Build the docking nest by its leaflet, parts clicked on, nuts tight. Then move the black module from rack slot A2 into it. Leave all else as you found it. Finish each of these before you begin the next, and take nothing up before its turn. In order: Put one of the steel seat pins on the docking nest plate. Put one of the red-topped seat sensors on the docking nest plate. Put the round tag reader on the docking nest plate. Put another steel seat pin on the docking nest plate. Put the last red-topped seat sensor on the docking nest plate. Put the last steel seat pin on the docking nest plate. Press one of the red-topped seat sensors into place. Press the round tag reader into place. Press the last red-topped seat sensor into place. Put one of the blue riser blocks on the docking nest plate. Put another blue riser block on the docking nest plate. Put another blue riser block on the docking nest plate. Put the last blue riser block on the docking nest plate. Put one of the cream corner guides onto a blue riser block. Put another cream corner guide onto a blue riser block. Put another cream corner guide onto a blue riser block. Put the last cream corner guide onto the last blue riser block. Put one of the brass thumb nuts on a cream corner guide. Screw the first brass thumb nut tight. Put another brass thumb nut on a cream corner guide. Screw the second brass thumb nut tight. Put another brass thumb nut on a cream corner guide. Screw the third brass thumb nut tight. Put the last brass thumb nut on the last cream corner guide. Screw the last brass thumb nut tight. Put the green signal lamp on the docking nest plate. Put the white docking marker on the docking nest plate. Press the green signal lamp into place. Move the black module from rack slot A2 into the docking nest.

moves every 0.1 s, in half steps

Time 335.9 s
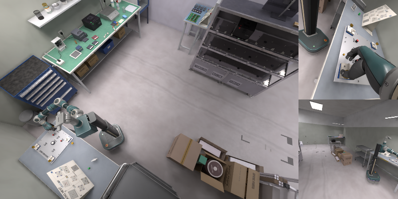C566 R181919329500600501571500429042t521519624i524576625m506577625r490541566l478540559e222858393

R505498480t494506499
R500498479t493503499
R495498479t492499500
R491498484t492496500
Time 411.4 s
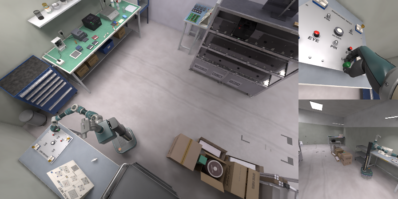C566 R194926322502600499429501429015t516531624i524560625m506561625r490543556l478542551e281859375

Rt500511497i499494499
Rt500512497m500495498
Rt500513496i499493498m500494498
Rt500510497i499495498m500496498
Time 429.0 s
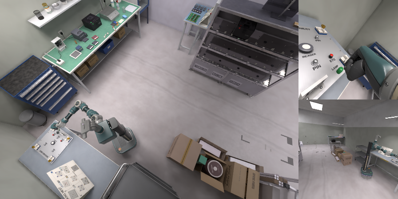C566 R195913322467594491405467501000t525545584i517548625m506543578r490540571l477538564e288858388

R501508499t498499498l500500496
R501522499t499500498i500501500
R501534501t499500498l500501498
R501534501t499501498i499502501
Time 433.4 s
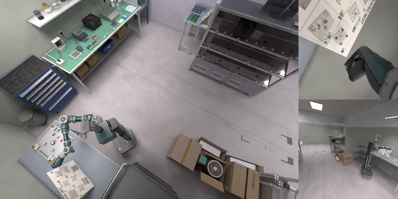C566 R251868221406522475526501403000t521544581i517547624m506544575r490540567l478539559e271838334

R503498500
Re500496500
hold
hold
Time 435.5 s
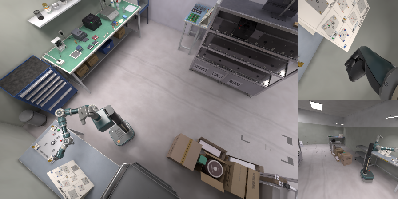C566 R250868237410522463538500408000t521544581i517547624m506544575r490540567l478539559e254837353

B491448527
B490446528
B490444529
B490442530
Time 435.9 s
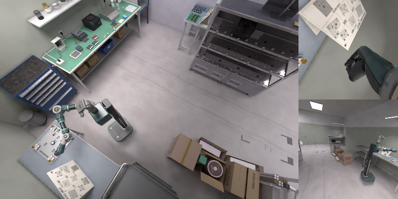C566 R248868249413522455546500411000t521544581i517547624m506544575r490540567l478539559e243837363

B490440531
B489439531
B489438532
B489437532
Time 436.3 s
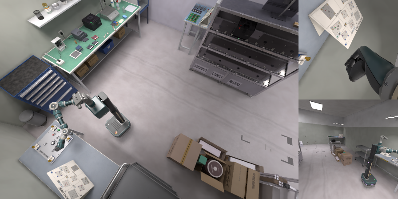C566 R245868260418522448554500416000t521544581i517547624m506544575r490540567l478539559e230837373

B489436533
B489435533
B489435534
B489435534
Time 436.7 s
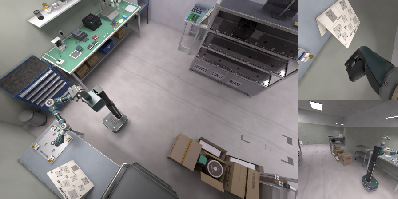C566 R240868271423522440561500421000t521544581i517547624m506544575r490540567l478539559e215837383

B489435534
B489435533
B488436533
B488437532
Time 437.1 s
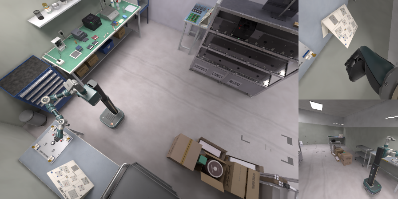C566 R235868282429522433569500427000t521544581i517547624m506544575r490540567l478539559e199837390

B489438532
B490439531
B490441531
B490442530
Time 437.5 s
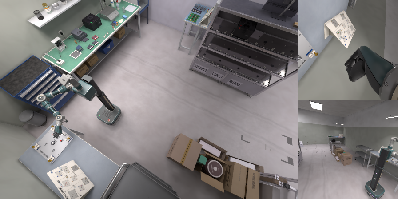C566 R229868292435522427575500434000t521544581i517547624m506544575r490540567l478539559e184837397

B490444529
B490446528
B490448527
B491451526
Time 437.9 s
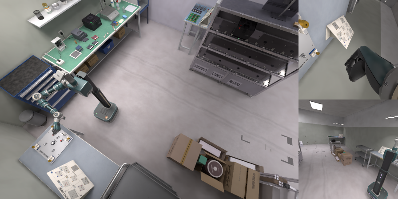C566 R223868300441522422580500440000t521544581i517547624m506544575r490540567l478539559e170837401

B492453524
B492456522
B492458521
B493462520
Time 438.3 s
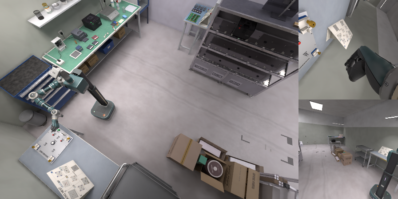C566 R218868306446522419583500444000t521544581i517547624m506544575r490540567l478539559e158837404

B494465519
B494468517
B494471515
B495475513
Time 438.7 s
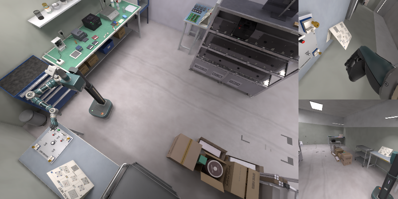C566 R214868311451522416586500449000t521544581i517547624m506544575r490540567l478539559e149837405

B496479511
B497482509
B497486507
B498490505
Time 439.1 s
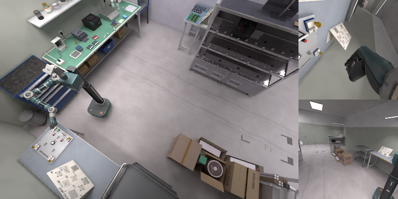C566 R211868313453522415587500451000t521544581i517547624m506544575r490540567l478539559e144837406

B498494503
hold
hold
hold
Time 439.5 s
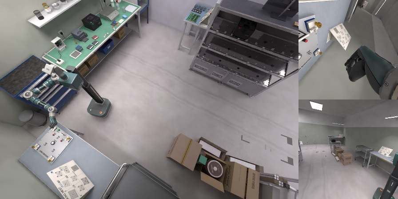C566 R210868314453522414588500452000t521544581i517547624m506544575r490540567l478539559e143837406

hold
hold
R498510509500502500500
R495522514500504500500
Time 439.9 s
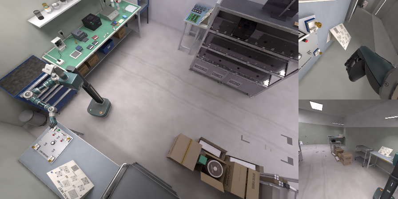C566 R210868314453522415588500452000t521544581i517547624m506544575r490540567l478539559e142837406

R494530519500504500500
R495526517500504500500
R498516511
hold
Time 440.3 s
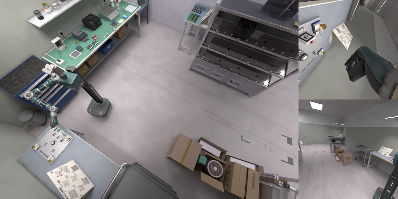C566 R209873317451523416586500450000t521544581i517547624m506544575r490540567l478539559e141841407

hold
R501500501
hold
R503484503
R507456507
R510422509e497448506
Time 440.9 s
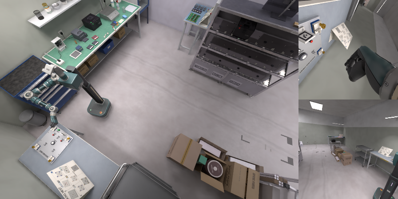C566 R209870318451523416586500449000t521544581i517547624m506544575r490540567l478539559e141839407

R515398511500498500500e502434507
R516382512e503422511
R518372513500498500500e505418515
R518366513e507416519
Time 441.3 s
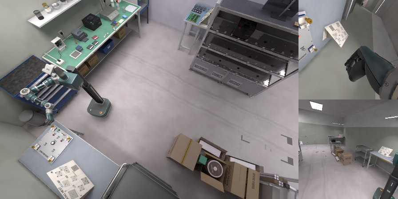C566 R211848320452523415587500451000t521544581i517547624m506544575r490540567l478539559e142824409

R518366513500498500500e511420521
R518370513e513426522
R516378512500498500500e515434522
R515396511e515446519
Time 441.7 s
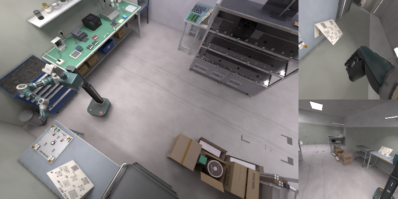C566 R214825322453523415587500451000t521544581i517547624m506544575r490540567l478539559e145808414

R513414509e514458515
R510442507e510472509
R506472503
hold
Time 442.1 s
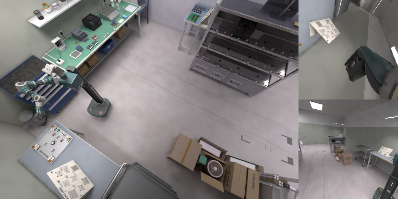C566 R216809323453523415588500452000t521544581i517547624m506544575r490540567l478539559e147802416

R503500503
R503500503
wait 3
R503500503
hold
hold
Rt500500503i499505502m500500501
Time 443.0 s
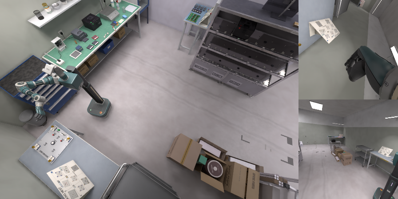C566 R216809323453523415588500452000t521544581i517547624m506544575r490540567l478539559e147802416

Rt498497518i498527504m500503510r500500505l500499501
Rt496476538i499556499m498527534r499510528l500500517
Rt496446536i502568486m498564537r497547547l496523542
Rt496425507i506551481m499578520r498575536l492565538
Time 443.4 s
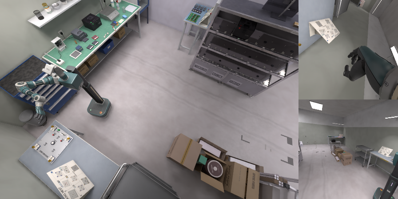C566 R216809323453523415588500452047t517522618i516600625m504569609r489551598l477539581e147802416

Rt497444491i505526485m500556501r499574510l491583506
Rt496470485i503513490l496559486
Rt500488491m500510496r500517493l501523485
Rt501496496r500510495l501508491
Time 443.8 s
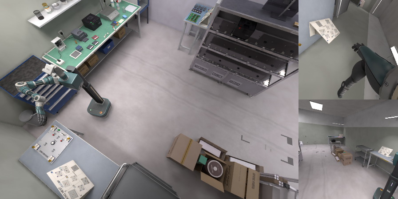C566 R216809323453523415588500452096t513465608i521629607m504626610r488624608l469620589e147802416

Rm500504498l500505494 B497501500
B488503500
B475507500
R508496510 B461510499
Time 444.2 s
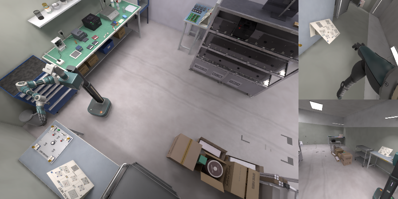C566 R217810326453523415588500452096t515464607i521630606m504630608r488631605l469625584e149802420

B450513499
B442516499
B437517500
B434518499
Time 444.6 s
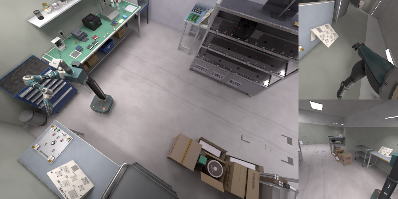C566 R229809348453523415588500452096t515464607i521630606m504630608r488631605l469625583e160802440

B435517499
B439516499
B447514500
B456512500
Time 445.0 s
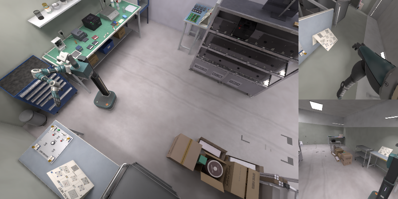C566 R241809371453523415588500452096t515464607i521630606m504630608r488631605l469625583e172802463

B468509500
B481505500
B494502500
B501504503
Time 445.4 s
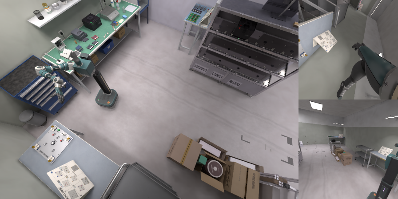C566 R246809380453522415588500452096t515464607i521630606m504630608r488631605l469625583e177802472

B505509508
B506517514
B508523519
B510529524
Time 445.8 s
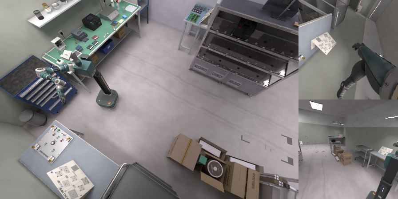C566 R252810375455523414589500454096t515464607i521630606m504630608r488631605l469625583e184802464

B512535528
B514540532
B515545537
B517550541
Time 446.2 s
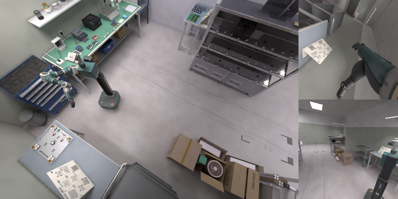C566 R283809365464523410593500463096t515464607i521630606m504630608r488631605l469625583e204802448

B518555545
B520559548
B521562552
B522565554
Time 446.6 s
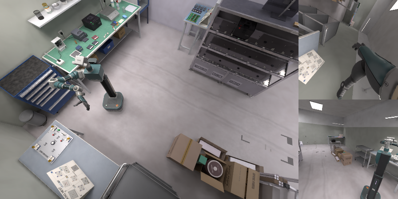C566 R326809355476523406597500475096t515464607i521630606m504630608r488631605l469625583e237802427

B522569556
B523571558
B523573560
B524574561
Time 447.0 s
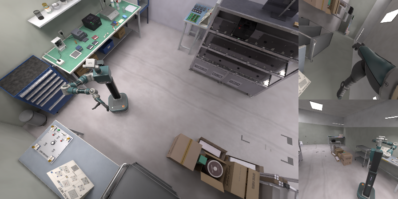C566 R380809351492523403600500491096t515464607i521630606m504630608r488631605l469625583e279802408

B524575561
B524576561
B524575562
B524574561
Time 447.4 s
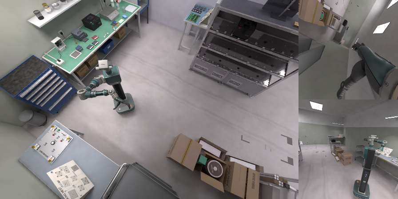C566 R437809357508523403600500509096t515464607i521630606m504630608r488631605l469625583e328802396

B523573560
B523571558
B522569556
B522565554
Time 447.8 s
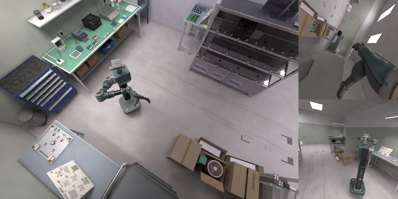C566 R490809371524523406597500525096t515464607i521630606m504630608r488631605l469625583e376802391

B521562551
B520558548
B518554544
B517550541
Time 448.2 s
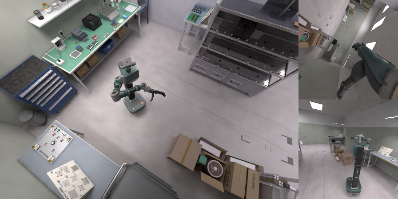C566 R527809387536523409593500537096t515464607i521630606m504630608r488631605l469625583e415802394

B515545537
B514540533
B512534528
B510528523
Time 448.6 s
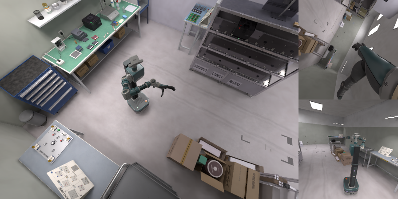C566 R559809406546523414588500547096t515464607i521630606m504630608r488631605l469625583e443802399

B508521518
B506515513
B504510508
hold
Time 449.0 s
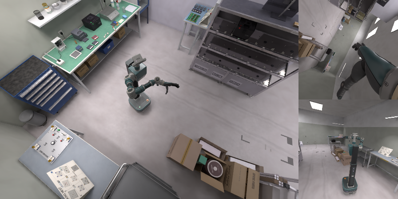C566 R570809414549523416586500550096t515464607i521630606m504630608r488631605l469625583e454802402

B502501502
B505500504
B510501508
B514503511
